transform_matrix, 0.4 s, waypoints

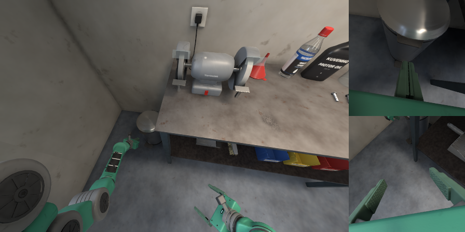R 328 -63 679, -8 60 -79, 99 14 1, 104. L 252 535 373, 57 32 -75, 49 -87 0, 0. Base. Head 49 58. Camera 245 53 1329, 35 41 -85, 76 -65 0
right matrix: -0.118 0.990 -0.083 0.328 0.785 0.144 0.603 -0.063 0.608 0.006 -0.794 0.679; gripper: 0.104
left matrix: 0.660 0.486 0.573 0.252 0.367 -0.874 0.320 0.535 0.656 -0.001 -0.755 0.373; gripper: 0.000
base: 0.000 0.000 0.000
head: 0.863 1.007

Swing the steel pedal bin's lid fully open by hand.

right matrix: -0.117 0.990 -0.083 0.328 0.785 0.144 0.603 -0.063 0.608 0.006 -0.794 0.679
left matrix: 0.661 0.486 0.572 0.271 0.367 -0.874 0.319 0.547 0.655 -0.001 -0.756 0.353
